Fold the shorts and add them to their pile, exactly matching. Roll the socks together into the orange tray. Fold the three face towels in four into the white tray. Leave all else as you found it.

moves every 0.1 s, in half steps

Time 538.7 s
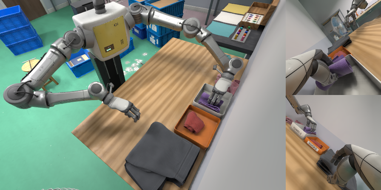C551 R478664352535592483583461460040t514523634i525579635m507579635r489579632e352618355 L592677382481595473554533577007t517458633i525435635m507435635r488439632e569613478

L509522520496500502500t501486495
L509520520t501486495
L509518520498500501500t501486495m499506498
L510516518t501486495
L507516517t501486495
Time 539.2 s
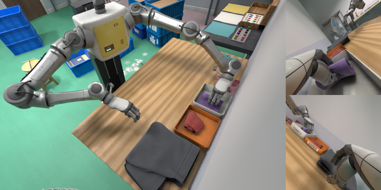C551 R478664352535592483583461460040t514523634i525579635m507579635r489579632e352618355 L595683386480594472554534577007t517458633i525435635m506435636r488439632e568618480

L507514517t501486495
L505512515t501486495
L504510514t501486495
L503508512t501486495i498510497
Lt501486495
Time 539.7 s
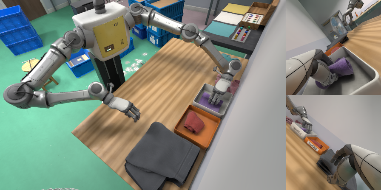C551 R478664352535592483583461460040t514523634i525579635m507579635r489579632e352618355 L597686389480594472554534577007t517458633i525435636m506435636r488440632e568622480

Lt501486495
Lt501486495
Lt501486495
Lt501485495
Lt501485495
L495496504t501485495
L493496505t501485495i499511497r500502499
Lt501485494i499511496
